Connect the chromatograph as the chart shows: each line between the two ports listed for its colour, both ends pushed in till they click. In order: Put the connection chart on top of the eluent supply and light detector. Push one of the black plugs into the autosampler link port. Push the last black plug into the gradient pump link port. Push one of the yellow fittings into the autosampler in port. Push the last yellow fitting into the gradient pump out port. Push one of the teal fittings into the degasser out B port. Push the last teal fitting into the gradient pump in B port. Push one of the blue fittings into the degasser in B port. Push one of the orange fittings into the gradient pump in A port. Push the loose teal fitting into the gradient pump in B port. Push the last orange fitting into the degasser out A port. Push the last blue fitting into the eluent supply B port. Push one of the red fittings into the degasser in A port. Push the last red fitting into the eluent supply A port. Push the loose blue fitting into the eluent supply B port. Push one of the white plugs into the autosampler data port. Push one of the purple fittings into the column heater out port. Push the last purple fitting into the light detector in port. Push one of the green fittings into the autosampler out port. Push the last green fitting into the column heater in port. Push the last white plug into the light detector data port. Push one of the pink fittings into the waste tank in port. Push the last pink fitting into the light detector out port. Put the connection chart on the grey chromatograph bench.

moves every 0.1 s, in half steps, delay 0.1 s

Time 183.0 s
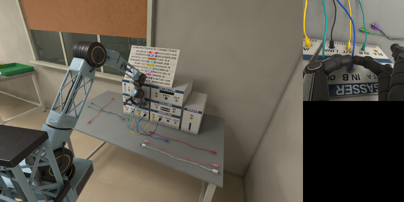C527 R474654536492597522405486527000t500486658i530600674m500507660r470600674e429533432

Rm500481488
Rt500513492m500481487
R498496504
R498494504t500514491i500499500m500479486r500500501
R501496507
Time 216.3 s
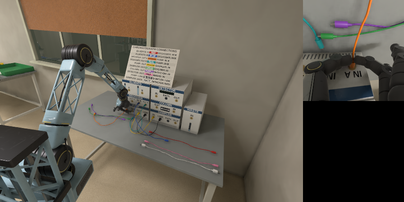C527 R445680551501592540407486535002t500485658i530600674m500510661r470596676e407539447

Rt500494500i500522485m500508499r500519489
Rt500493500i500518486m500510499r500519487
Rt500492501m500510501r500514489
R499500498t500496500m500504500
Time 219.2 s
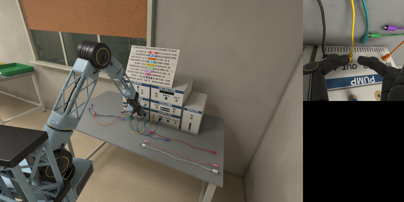C527 R474677537503582557404486525017t500479658i530625657m500519660r470625657e438535429

R505514506e512512511
R503506503t500499500e505506503
Rt500498501e503504500
hold
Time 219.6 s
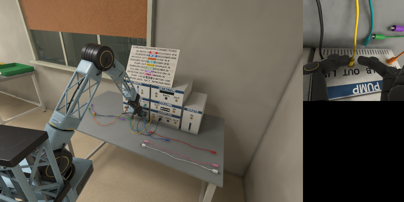C527 R475680538504582557404486526016t500480657i530625657m500519660r470625657e439536430

Rt500497501
Rt500497501
Rt500502501m500497500
R504500499t500504500m500495500
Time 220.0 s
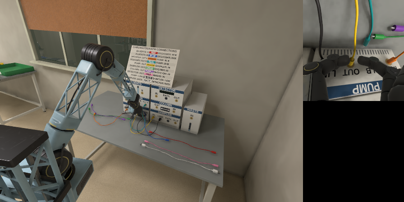C527 R475680538504582557404486526016t500480657i530625657m500519660r470625657e439536430

Rt500505500m500495500
R504500502t500499500m500495500
R504502505m500495500
R504502507m500495500
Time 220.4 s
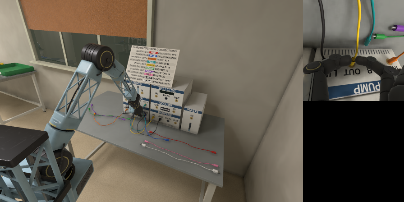C527 R475680538504582557404486526007t500483657i530625657m500513660r470625657e439536430

R505502509t500504498i500498502m500492495r500498502
R508500509t500511495i500495504m500483489r500493506
R508500509t500517491i500493506m500475482e510504502
Ri500492506r500492506
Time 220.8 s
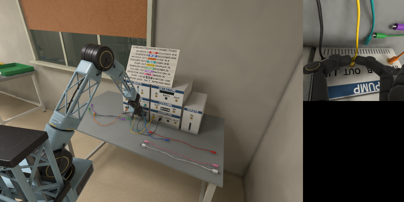C527 R476680539504582557405486526006t500484657i530620660m500513661r470619661e439537431

Ri500492506r500492506
R504500510t500516491i500492506m500473482r500492506
Ri500492505m500473481r500492505
Ri500492505r500492505
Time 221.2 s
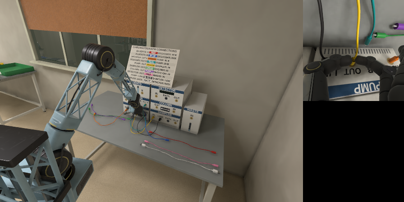C527 R476680539504582557405486527006t500485657i530610667m500514661r470610668e440537430

Ri500492505r500492505
Ri500492504r500492505
Ri500492504r500493504
Ri500493504
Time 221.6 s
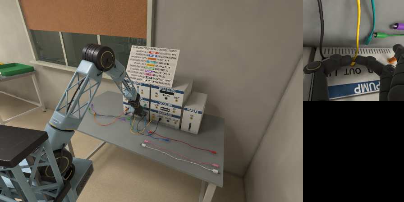C527 R476679539504582557405486526006t500485657i530600673m500514661r470600674e440537430

hold
R502502509t500515491i500499501m500474482r500501499
R501500504t500507496i500511494m500485490r500511494e497502505
R501500502t500498500i500520488m500499497r500516490e494500505
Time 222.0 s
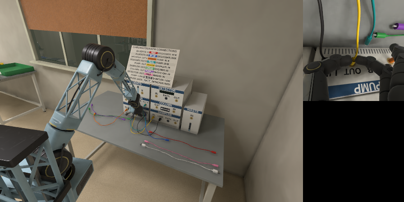C527 R476679539504582557404486526006t500485657i530600674m500513661r470602673e439536430

Rt500494501i500521486m500506499r500516489e497502505
Rt500493501i500516489m500507499r500514490
Rt500493501i500510492r500512491
R503498500t500493501m500502500
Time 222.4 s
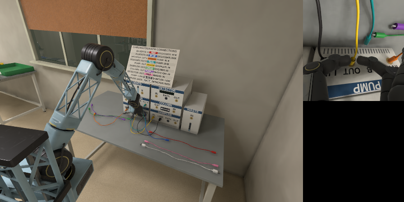C527 R475679539504582557404486526015t500481657i530622659m500519660r470622660e439536431

R503492495t500493501
R499484487
R493472477t500495502r500502498
R485470473498496501500t500498501
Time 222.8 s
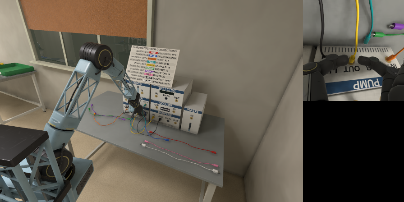C527 R475676536503582557404486525021t500475658i530624657m500520660r470623658e437534428

R476480476493492501500t500502500
R469494480484490500500t500503500
R462504480482490500500t500503500
R460510479480490499500t500502500
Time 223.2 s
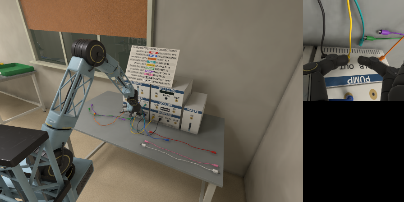C527 R468674531500586551403487520019t500477658i530624657m500520660r470623659e427531429

R463520479480490499500
R466526485483490499500
R472524490487494498500
R483516493492496499500
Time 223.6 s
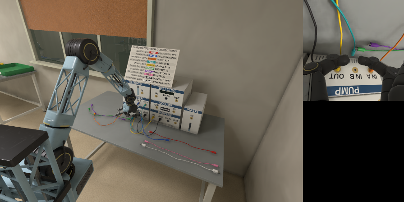C527 R462678528498591541402491515018t500478658i530624657m500520660r470623659e420531433

R490508498494498500500
hold
R499500498
hold
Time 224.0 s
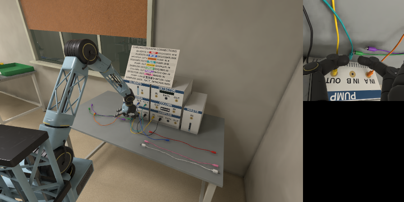C527 R460679527497592539401491515018t500478658i530624657m500520660r470623659e419532434

R501508502t500499500m500501500
R499526508
R501542513
R501550513
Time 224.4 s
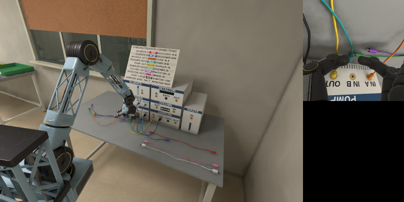C527 R460684529497592538402491515020t500477658i530624657m500520660r470623659e421534437

R499548508
R500538503500500500500
R498524501
R497512500
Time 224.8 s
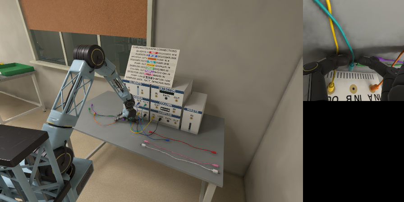C527 R461692530498592538401492515019t500478657i530624657m500521660r470623659e425538441

hold
hold
Rt500500502m500498500r500502498
Rt500503502m500495500
R497508500t500504502m500495500
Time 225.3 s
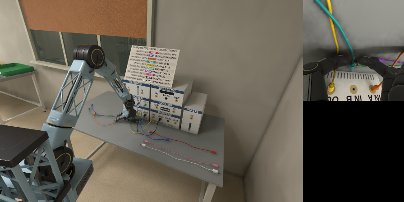C527 R461692530498592538401492515016t500479656i530625657m500519660r470622659e425538441

Rm500495500
Rt500503501m500495500
Rt500502501m500495500
Rt500503501m500495500
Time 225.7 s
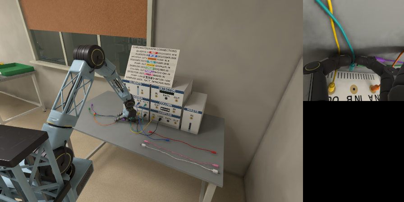C527 R461692530498592538401492515006t500483657i530625657m500513660r470622659e425538441

Rm500495500
Rt500503502m500495500
Rt500503501m500495500
Rt500503501m500495500
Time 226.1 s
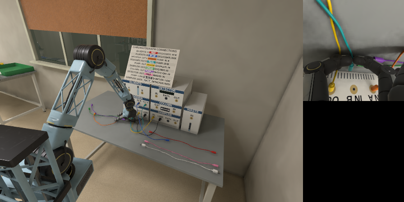C527 R461692530498592538401492515000t500486657i530625657m500507660r470622659e425538441

Rt500503501m500495500
Rt500504498i500498502m500491495r500501499
Rt500510494i500493506m500482488r500498502
R497508500t500516490i500493506m500474480r500494505
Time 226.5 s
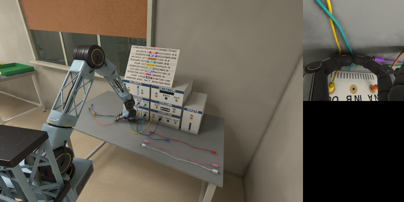C527 R461692530498592538401492515000t500487657i530623658m500506661r470621661e425538441

R497500500i500492506r500492506
R497490500i500492506r500492506
R499482498i500492506r500494504
R500474497t500515491i500492506m500475482r500498501
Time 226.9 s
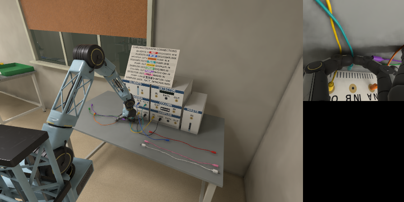C527 R460690530497592538401491515000t500487657i530616664m500506661r470608670e424537440

R496468493t500512493i500492505m500480486r500499501e478482484
R490464482t500508495i500492505m500485490r500501500e475478477
R478472463500498500500t500508496i500492505m500486491e482472465
R470486444500496500500i500492505r500501499e492470457
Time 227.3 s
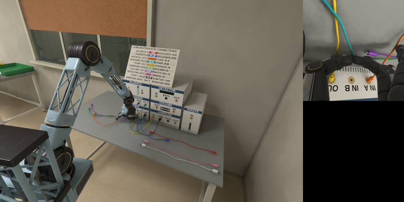C527 R458683526497592538401491514000t500487658i530606670m500506661r470605672e420533435

R463498434500494500500i500492505r500502499e499472456
R460506434500494500500i500492504
R467520441498496501500t500509495i500495502m500484490
R473534451498496501500t500508495i500497501m500485490
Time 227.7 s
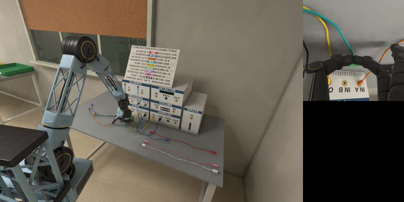C527 R450685512496592539401491511000t500487658i530597676m500506662r470605672e421527426

R482538468i500498501
R491532481e541510496
R495520491t500510494m500483488e531510499
Rt500511493m500481486
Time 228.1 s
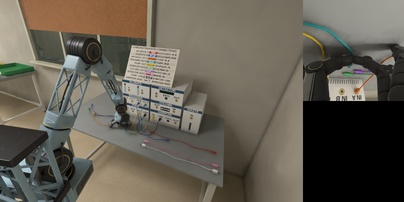C527 R448690508494592538401489510000t500487658i530600674m500506662r470606672e428529425

Rt500513492m500478484
R496510498t500514491m500476482
Rt500516490m500474480
Rt500517489m500473479
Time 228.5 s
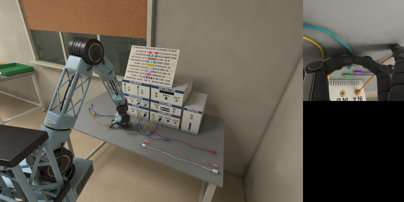C527 R448690508492592538401487511000t500487658i530599674m500506662r470606672e429529425

Rt500516490i500497502m500474480r500503498
Rt500509493i500506497m500485487r500508494
R496508501t500497498i500512493m500503495r500509493
R496506501t500491499i500522485m500513498r500516488e503500497
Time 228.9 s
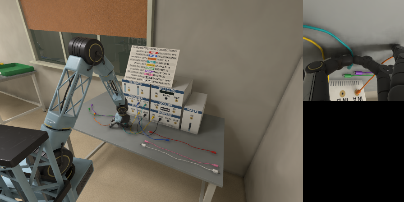C527 R448691507493592538401488510000t500487657i530606671m500507661r470608670e429529425

Rt500490501i500519486m500514499r500516488
Ri500514488
Rt500497501i500506495m500504501r500505495
Ri500502499r500503497
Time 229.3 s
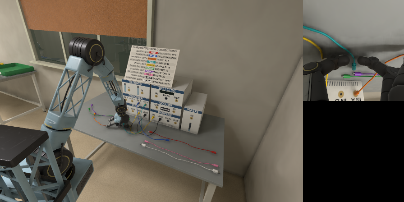C527 R448691508495592538401491509019t500478658i530625656m500520660r470622659e429529424

hold
hold
R499500517500498500500r500501499
R498500531500496500500e503508516
R496502538500496500500e510512518
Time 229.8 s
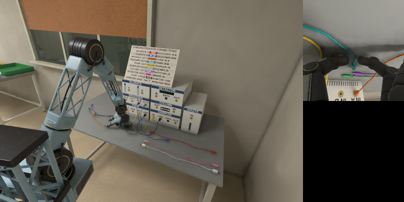C527 R448691510495592538401491508019t500478658i530625657m500520660r470624657e429530426

R496506535500496500500e515514517
R499508523
R499510508
R498510501
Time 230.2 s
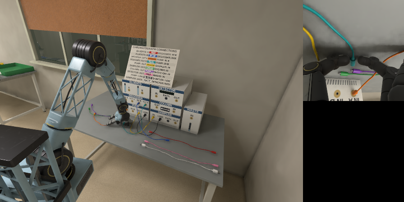C527 R447692516494592538401491506017t500479657i530625657m500520660r470624657e431532429

hold
hold
Rm500498500
Rt500502502m500495500
Rm500495500
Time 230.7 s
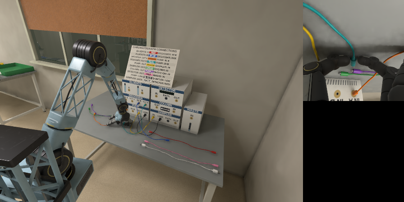C527 R448692516495592538401492506016t500480656i530625657m500519660r470624657e431532429

Rt500502502m500495500
Rt500502502m500495500
Rt500502502m500495500
Rt500498502m500499500
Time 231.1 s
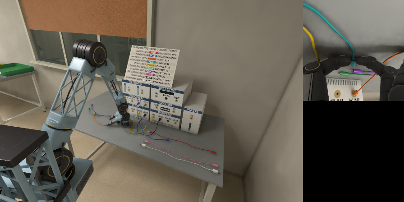C527 R448692516495592538401492506007t500483656i530625657m500513660r470624657e431532429

Rt500504498i500496503m500490494r500497503
Rt500510495i500493506m500481488r500493506
Rt500515492i500493506m500475483r500493506
Ri500492506r500492506
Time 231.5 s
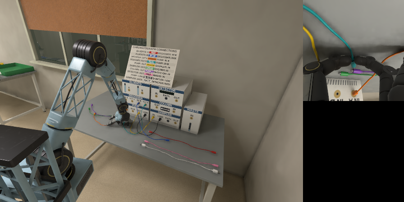C527 R448692516495592538401492506005t500483656i530622659m500511660r470620661e431532429

Ri500492506m500475483r500492506
Rt500515492i500492506r500492506
Ri500492506r500492505
R499506498r500492505
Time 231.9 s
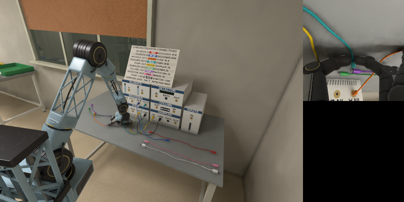C527 R447692516494592538401491506004t500483656i530619662m500511660r470611668e431532429

R499500498t500516492i500492506r500492505
R499492498r500492505
R502486499
R502480499t500516491i500492505m500473482r500496502
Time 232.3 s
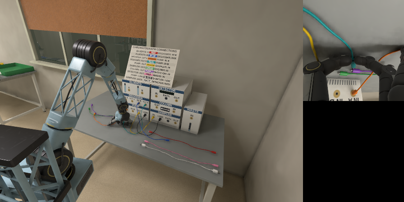C527 R447691516493592538401490506004t500484657i530614665m500511661r470601674e430531428

R500474500t500513493i500492505m500477486r500497501
R500470500t500510495i500492505m500482490r500496502
R500466500t500507496i500492505m500486492r500496502
R500464500i500492505r500497501
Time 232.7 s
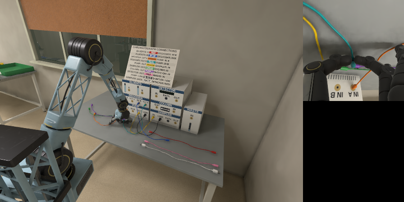C527 R447685516494592538401491506004t500484658i530605671m500511661r470597676e426528425

R500474500i500493504r500499500
hold
Ri500499500r500500499
hold
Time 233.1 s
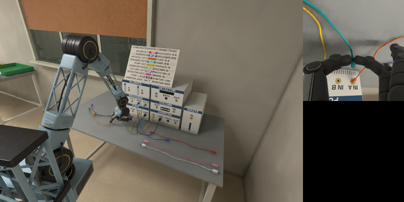C527 R447681516494592538401491506004t500484658i530597676m500511661r470595676e424527423

R500500503i500499500
R509500516500504497500
R519500534500510494500i500497501
R528500553499516490500
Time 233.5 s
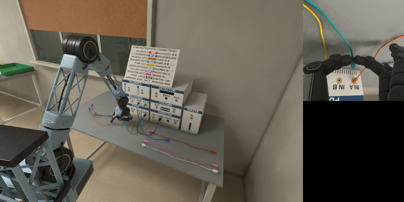C527 R449681519497592538401493509004t500484658i530596676m500511661r470594676e422528426

R534502563498518489500
R534502566498518489500t500509495m500484490e441528563
R533502559498516489500t500512493m500481487
R525500547499514490500t500513492m500478485
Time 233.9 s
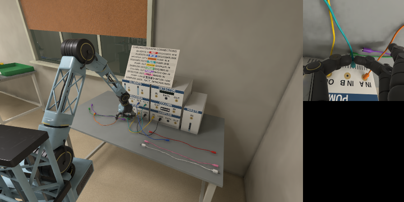C527 R456681532508593536402500522004t500484658i530594676m500511661r470594676e412533438

R519500534501512492500t500515491m500476484
R510502518500506494500t500516490m500474482
R504500507t500515491m500476484r500500501
Rt500512493i500498501m500480487r500498501
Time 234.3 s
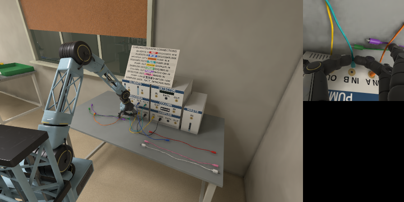C527 R459681537513593535404503527004t500484658i530594676m500511661r470594676e408536443

Rt500509495i500497501m500485491r500497502
Ri500499501r500499501
R503500503
R509496513i500501499r500501499
R511494522
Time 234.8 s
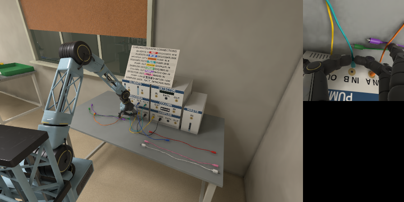C527 R459681537513593536404503527004t500484658i530593677m500511661r470593677e408536443

R508498522
R506502516
R506502513
R504500510
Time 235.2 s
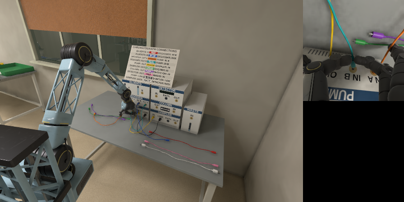C527 R461681542513593535404503527004t500484658i530593676m500511661r470593676e408538445

R498496507
R494494505
R491492505i500501500m500484491r500501500
R490492506t500511493m500482488
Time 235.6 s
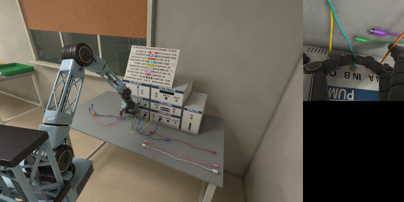C527 R461680543513593535404503527004t500484659i530594676m500511661r470594676e407538446

R490492506t500513492m500479486
R492494507t500515491m500477485
Rt500516489m500475482
R497498505t500518488m500473480
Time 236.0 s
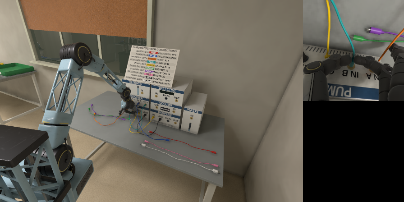C527 R460679543513593535404503527003t500484659i530595676m500510661r470595676e406538446

hold
hold
R497496503
R497494503
R500494506
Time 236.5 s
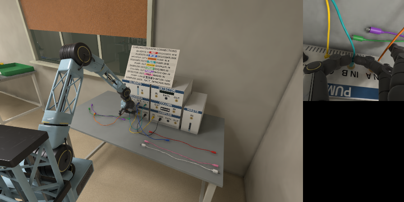C527 R460679543513593535404503527003t500484659i530595676m500510661r470595676e406538445

R501496510
R503498513
R503498513
R502496514
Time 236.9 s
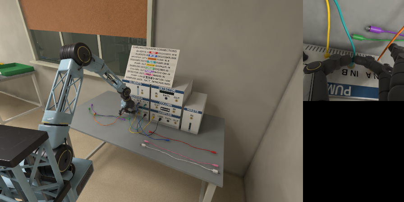C527 R460679544513593535404503527003t500484659i530595676m500510661r470595676e406538446

R503496516
hold
hold
R501496510502500499500
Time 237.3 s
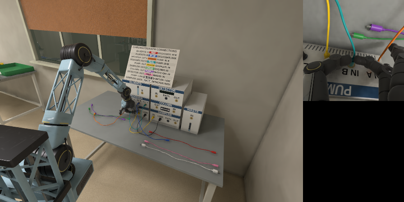C527 R460679545513593535404503527003t500484659i530595676m500510661r470595676e406539446

hold
hold
R501498504
R500500500t500513492i500508496m500481486r500508496
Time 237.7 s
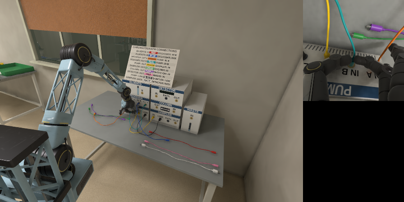C527 R460679545513593535404504527003t500484659i530595676m500510661r470595676e406539446

Rt500503497i500517491m500496494r500517491
Rt500495499i500526484m500507498r500522487
Rt500494499i500519487m500509499r500519487
Rt500493500i500513490m500510500r500514489
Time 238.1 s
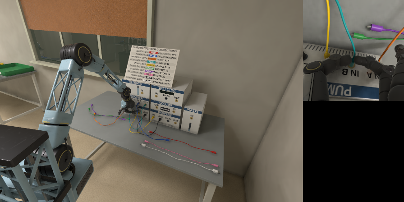C527 R460679545514592536404504527008t500482658i530616664m500513659r470614666e406539446

R496494495t500497500m500505501
R494486490m500501500
R491474481
R489470472m500499500r500501499
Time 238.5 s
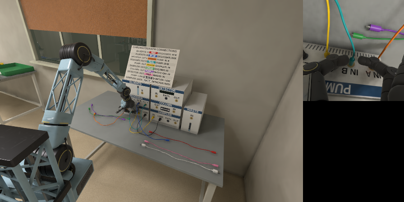C527 R459677543514592536404504527019t500478658i530625657m500520660r470624658e405536444

R480480456e479472467
R473492442
R463498421
R455494409498498501500
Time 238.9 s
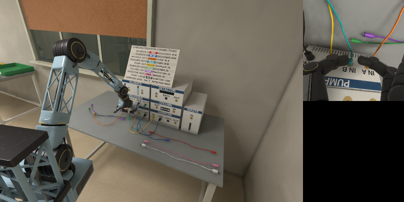C527 R455674533514592536404504527018t500478658i530625657m500519660r470625657e402529434

R431484415498494501500
R409476433500490503500
R392476465498486504500
R384480495500484506500e458484465
